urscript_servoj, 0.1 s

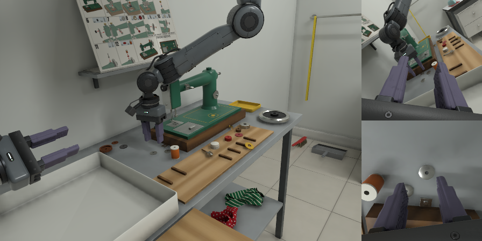R joints 1 5 -47 71 -10 -68 130, 286 -10 64, 0 0 -100, 96 28 0, 42. L joints 2 51 -85 50 62 93 -156, 154 328 226, 1 -100 0, -72 -1 -69, 38. Torso joints 690. Base. Camera -373 507 449, 66 -66 -36, -73 -68 -7
servoj([0.0135, 0.0800, -0.8212, 1.2468, -0.1686, -1.1898, 2.2667]) # right
rq_move(141) # right
servoj([0.0342, 0.8939, -1.4769, 0.8665, 1.0791, 1.6261, -2.7181]) # left
rq_move(152) # left
set_torso([0.690])
set_base([0.000, 0.000, 0.0000])

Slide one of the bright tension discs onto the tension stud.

servoj([0.0482, 0.0446, -0.8224, 1.1468, -0.1533, -1.1391, 2.2574]) # right
